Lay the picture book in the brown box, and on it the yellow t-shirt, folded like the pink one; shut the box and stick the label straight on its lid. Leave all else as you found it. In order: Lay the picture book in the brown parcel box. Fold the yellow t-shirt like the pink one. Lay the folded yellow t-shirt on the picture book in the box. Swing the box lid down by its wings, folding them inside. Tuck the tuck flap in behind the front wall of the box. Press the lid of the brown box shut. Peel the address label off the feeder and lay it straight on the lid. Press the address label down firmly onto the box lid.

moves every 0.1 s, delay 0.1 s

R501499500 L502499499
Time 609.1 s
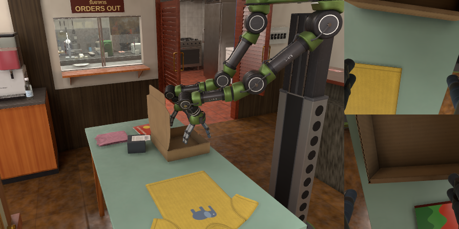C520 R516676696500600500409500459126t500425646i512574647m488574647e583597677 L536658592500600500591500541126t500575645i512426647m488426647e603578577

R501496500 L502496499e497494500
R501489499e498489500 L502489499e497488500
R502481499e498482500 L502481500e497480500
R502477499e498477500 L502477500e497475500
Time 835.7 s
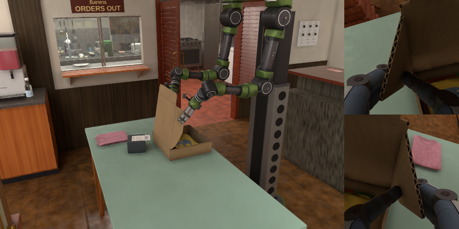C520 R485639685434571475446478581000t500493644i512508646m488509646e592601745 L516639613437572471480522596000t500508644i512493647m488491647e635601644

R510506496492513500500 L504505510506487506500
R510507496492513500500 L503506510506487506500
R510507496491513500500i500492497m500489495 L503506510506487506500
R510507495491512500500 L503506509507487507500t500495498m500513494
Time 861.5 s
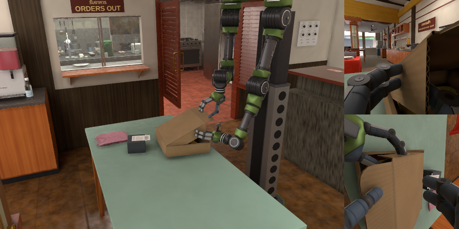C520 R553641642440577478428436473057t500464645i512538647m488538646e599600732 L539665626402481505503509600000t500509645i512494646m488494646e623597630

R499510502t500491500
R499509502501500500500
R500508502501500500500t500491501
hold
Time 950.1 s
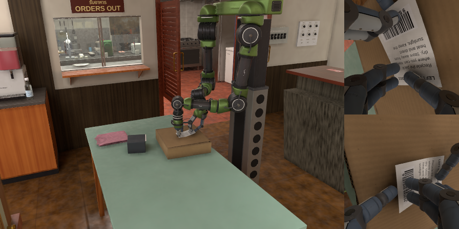C520 R536676664460591487414458472011t500485645i512513646m488514647e568621748 L514678659510580560487560421006t500512645i512489647m488489647e596621633

R502500500 Lt500519505
R502500500
R502500500
hold
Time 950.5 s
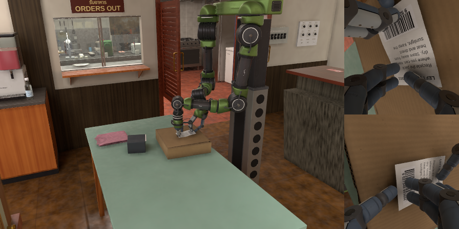C520 R537676664460591487414458472011t500485645i512513646m488514647e568621748 L514678659510580560487560421006t500512645i512489647m488489647e596621632

hold
hold
R501496501
R503493504500500501500
R504490508
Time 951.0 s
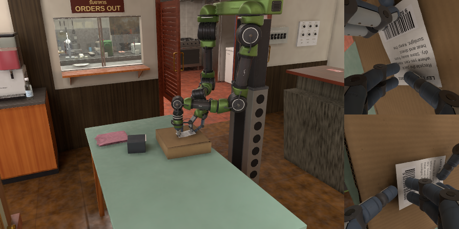C520 R537675664460591487414458472011t500485645i512513646m488514647e568620749 L514678659510580560487560421006t500512645i512489647m488489647e596621632

R504489512500500502500 Lt500520505
R501491517
R498493521500498501500
R495495523499498501500
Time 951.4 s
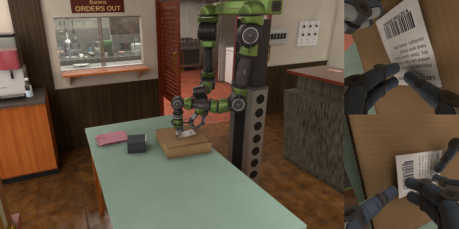C520 R538672668458590487414456472011t500485645i512513646m488514647e570619754 L514678659510580560487560421006t500512645i512489647m488489647e596621632

R494497524500497501500
R494498524500498501500
R493499524500497501500
R493500524500497502500
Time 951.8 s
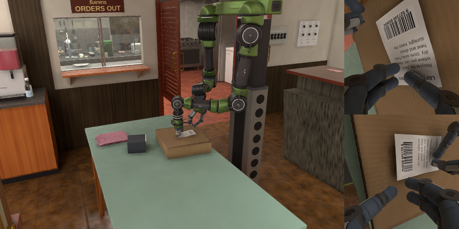C520 R536671677458589485416455470011t500485645i512513646m488514647e574617761 L514678659510580560487560421006t500512645i512489647m488489647e596621632

R493501524499497502500
R493503524499496502500
R493505523499496502500
R493507521500496502500
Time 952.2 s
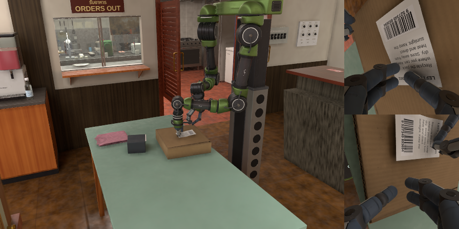C520 R533672686457588482418453466011t500485645i512513646m488514647e580614768 L514677659510580560487560421006t500512645i512489647m488489647e596621632

R494508518500497503500
R495509513
R498509509499499502500
R499506504
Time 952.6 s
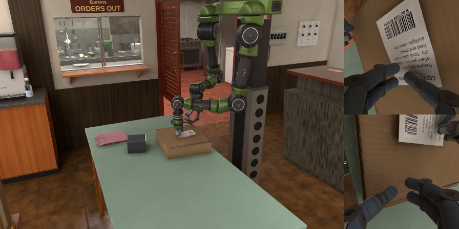C520 R531675691455587480421451464011t500485645i512513646m488514647e585612770 L514677659510580560487560421006t500512646i512489647m488489647e596621632

hold
hold
hold
hold
hold
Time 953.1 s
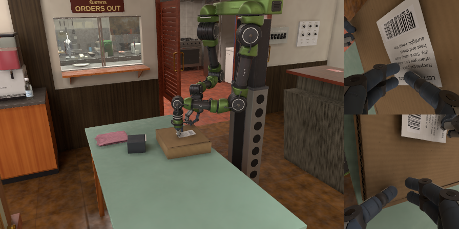C520 R531675692455587479421450465011t500485645i512513646m488514647e586611771 L514677659510580560487560421006t500512646i512489647m488489647e596621632

R499500499
hold
hold
hold
hold
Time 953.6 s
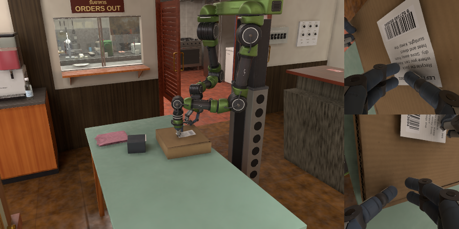C520 R531675692455587479421450465011t500485645i512513646m488514647e586612771 L514677659510580560487560421006t500512646i512489647m488489647e596621633

R500502499
R500503499 Lt500519505
R500504499501500500500
R500504500
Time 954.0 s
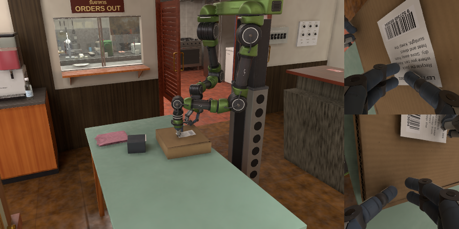C520 R531676692455587479421450465011t500485645i512513646m488514647e585612771 L514677659510580560487560421006t500512646i512489647m488489647e596621633

R500504500
R500503500
R500503499
R500503499
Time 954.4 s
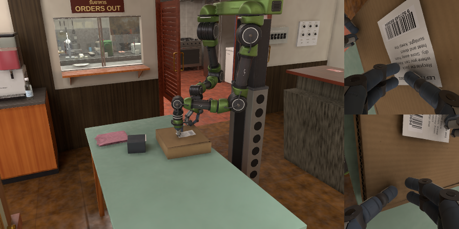C520 R531677692455587480421450464010t500486645i512513646m488514647e585612771 L514677659510580560487560421006t500512646i512489647m488489647e596621633

R499504499
Rt500497501
R499504499
R499504499t500495502
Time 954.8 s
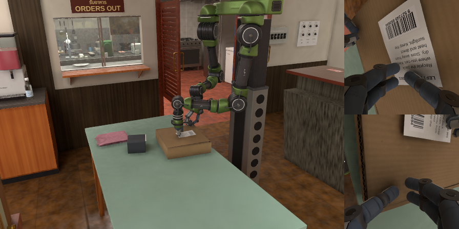C520 R531678692455587480421450464009t500488644i512513646m488514647e585612771 L514677659510580559487560421006t500512646i512489647m488489647e596621632

R499505499
Rt500494503
R499500499t500493503 L499500499500500500500
Rt500491504 Lt500518504
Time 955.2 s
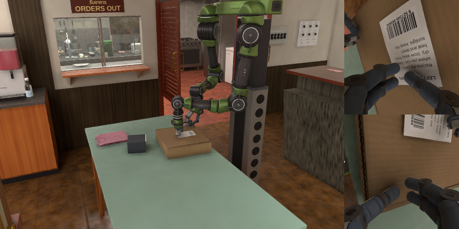C520 R531678692455587480421450464008t500489644i512513646m488514647e585612771 L514677659510580560487560421007t500513646i512489647m488489647e596621633

Rt500491503
Rt500491503
Rt500491503 Lt500514503
Lt500513503
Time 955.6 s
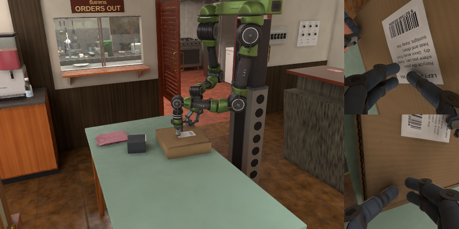C520 R531677692454587480421450464010t500487645i512513646m488514647e585612771 L513677659510580560487560421010t500516647i512489647m488489647e596621633

Rt500491503 L501504499t500512503
R499503499t500490503 L502504499t500511503
L503504499t500510502
L506503500
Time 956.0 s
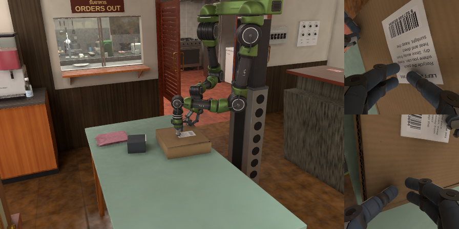C520 R531677692455587480421450464010t500486645i512513646m488514647e585612771 L513677659509580560487560421010t500516647i512489647m488489647e596621632

Rt500490502 L509503501t500509502
L511503502t500508502
L513503502t500507502
Rt500490503 L514502502t500506502
